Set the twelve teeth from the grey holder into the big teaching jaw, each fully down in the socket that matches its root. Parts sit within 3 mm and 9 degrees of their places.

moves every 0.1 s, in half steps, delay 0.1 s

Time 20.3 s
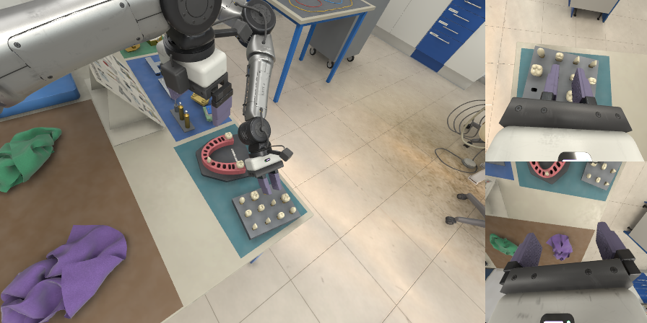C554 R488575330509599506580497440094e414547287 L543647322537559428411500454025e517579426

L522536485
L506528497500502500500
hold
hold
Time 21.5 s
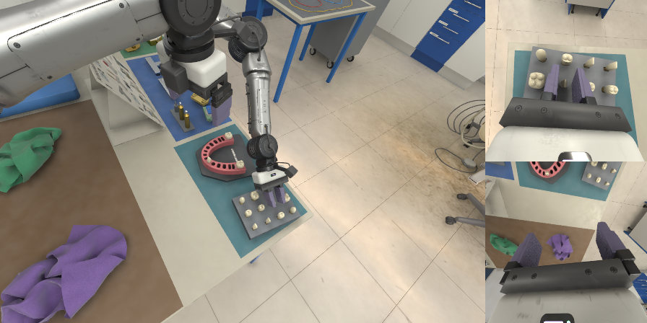C554 R488575330509599507580497440094e414547287 L546660320535559427410500457025e512588420

hold
L500502500
L500500500
hold
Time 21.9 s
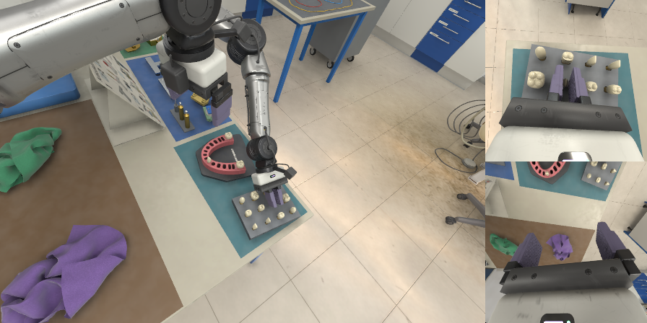C554 R488575330509599507580497440094e414547287 L546661320535559427410500457012e512589420

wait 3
L500478500
L498454500
L496426502
L489414509
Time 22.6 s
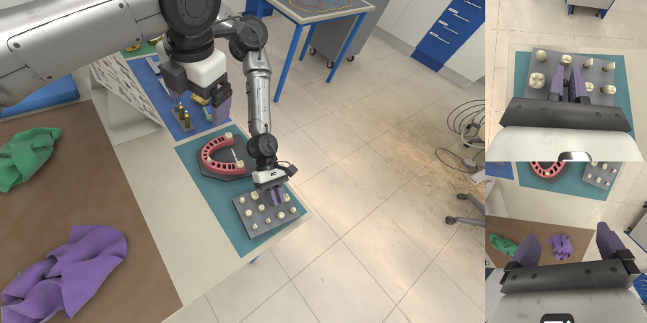C554 R488575330509599507580497440094e414547287 L546656320535559427410500457012e514585421

L465420524500498500500
L441438541500496500500
L422466552500496500500
L416488554500496500500
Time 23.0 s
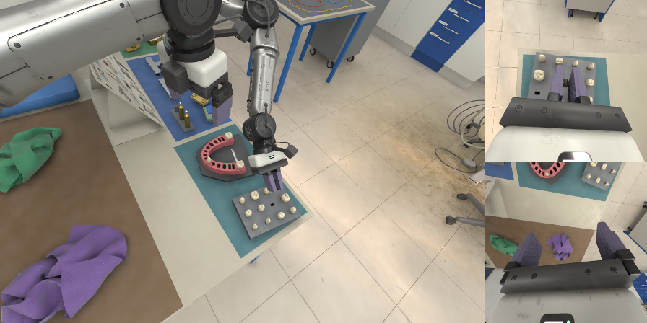C554 R488575330509599507580497440094e414547287 L537639327537559428411500455012e520573434

L414500557500496502500
L412500557500496502500
L412500557500496500500
L412502557500494500500
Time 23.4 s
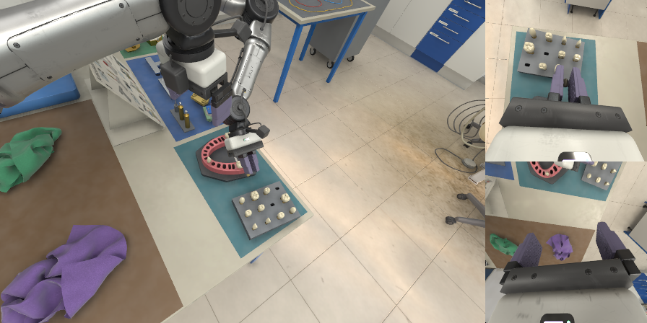C554 R488575330509599507580497440094e414547287 L519638338538559429412500452012e520577444

L412504559
L412504557500496500500
L414506557500496500500
L418514552500496500500
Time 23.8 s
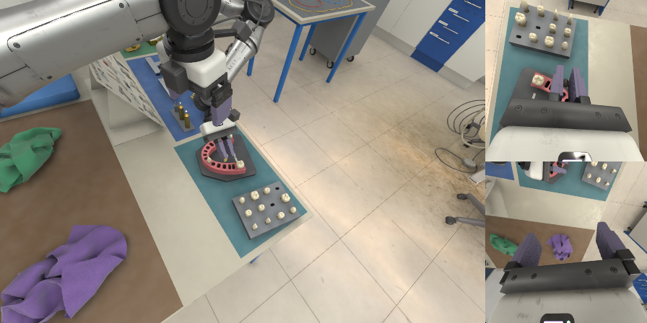C554 R488575330509599507580497440094e414547287 L501638350541559430414500449012e518583450

L438532540
L461548525500498500500
L483548512
L494536503
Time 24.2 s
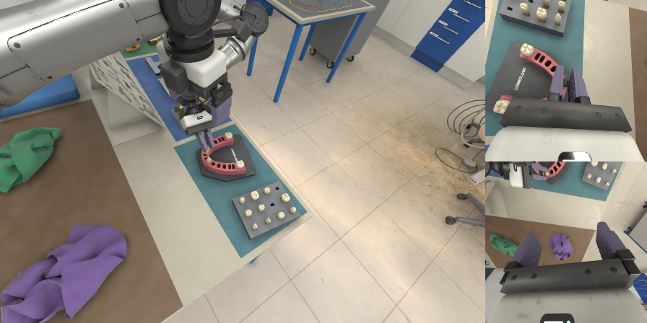C554 R488575330509599507580497440094e414547287 L489646358542559431415500448012e515591452

L500518500
hold
hold
hold
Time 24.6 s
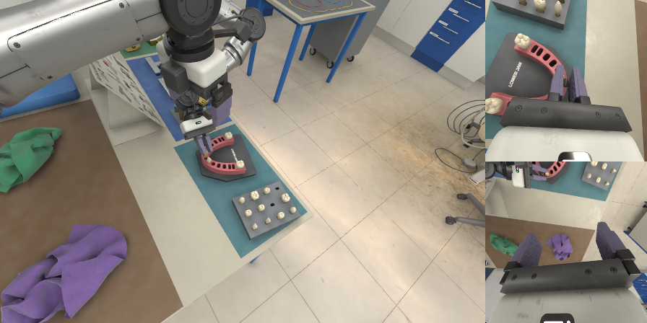C554 R488575330509599507580497440094e414547287 L489649358542559431415500448012e514592452

hold
L500502500
L502506502
L502510502
L500512502
L500512500
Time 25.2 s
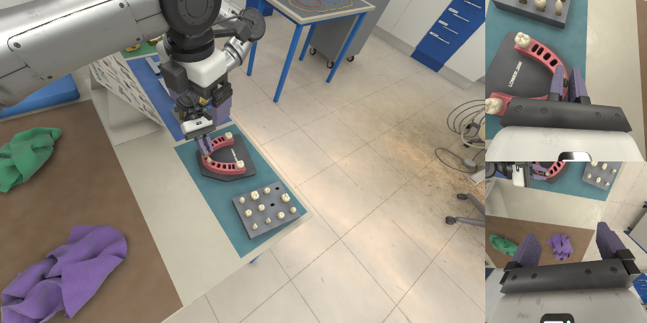C554 R488575330509599507580497440094e414547287 L489650358542559431415500448012e514592452

L500512500
L500512500
L500512500
L500512500
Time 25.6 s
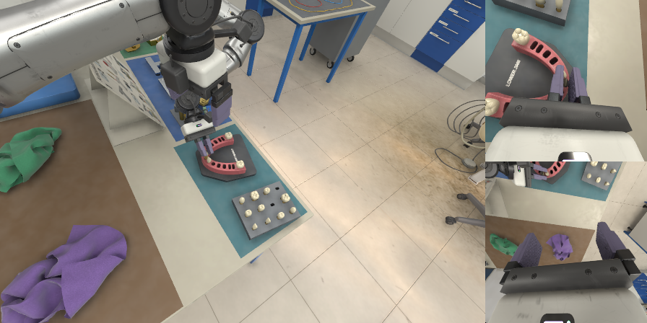C554 R488575330509599507580497440094e414547287 L489653358542559431415500448012e513594452

L500512500
L500512500e500502496
L500512500e500502496
L500512500e500502496
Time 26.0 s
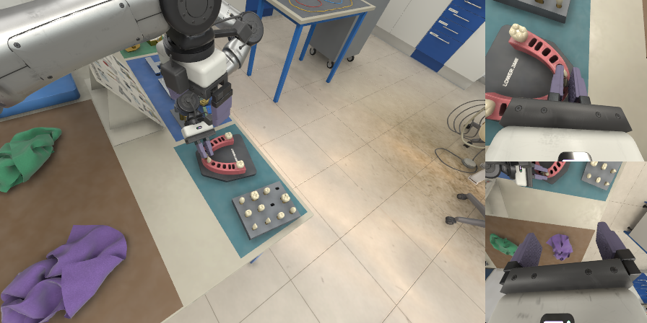C554 R488575330509599507580497440094e414547287 L489656358542559431415500448012e513595451

L500510502500500500513
L500506500
hold
hold
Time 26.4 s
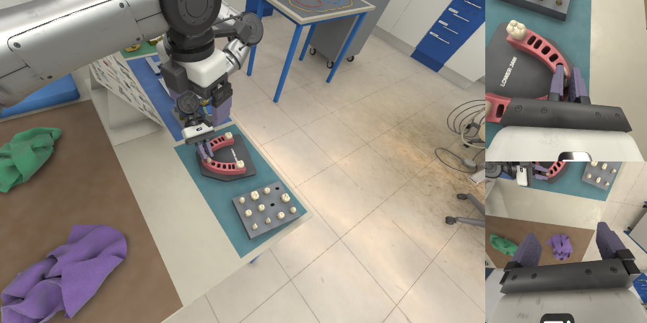C554 R488575330509599507580497440094e414547287 L489657358542559431415500448012e512595451

hold
hold
hold
hold
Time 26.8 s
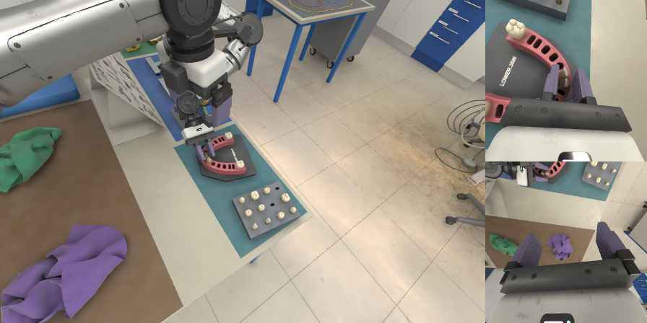C554 R488575330509599507580497440094e414547287 L489657358542559431415500448025e512595451

hold
L500478500
L502454498
L517440476500502500500
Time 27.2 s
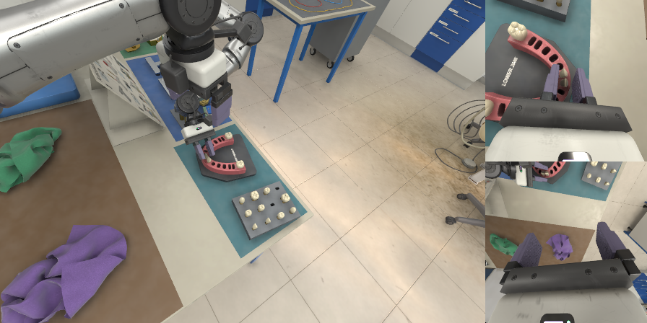C554 R488575330509599507580497440094e414547287 L489654358542559431415500448025e513595451

L534444452
L550462428500502500500
L556482417500504500500
L560496414500506500500
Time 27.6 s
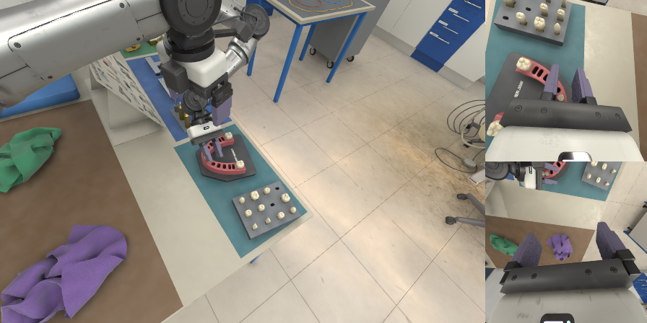C554 R488575330509599507580497440094e414547287 L499645345541559430414500450025e516587444

L562498412
L562498412498504500500e500480436
L560498412498506500500
L560500414500506500500
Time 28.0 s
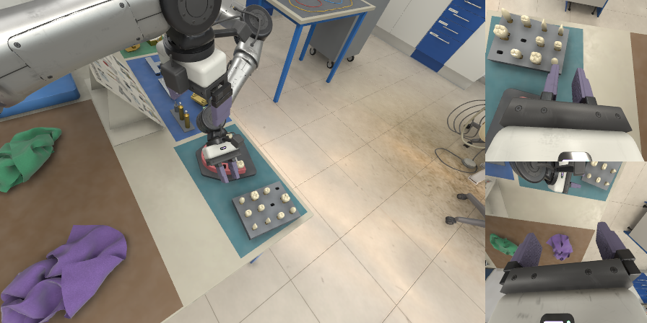C554 R488575330509599506580497440094e414547287 L512644326538558428412500453025e517583430

L560500414500504500500
L560502412500504500500
L558508414500504500500
L552520427500504498500
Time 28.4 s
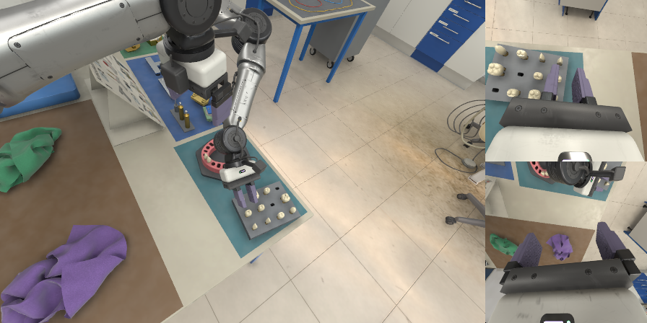C554 R488575330509599507580497440094e414547287 L525645308536559427410499456025e513580414

L540532445
L524538467500502500500
L510534487
L502522500
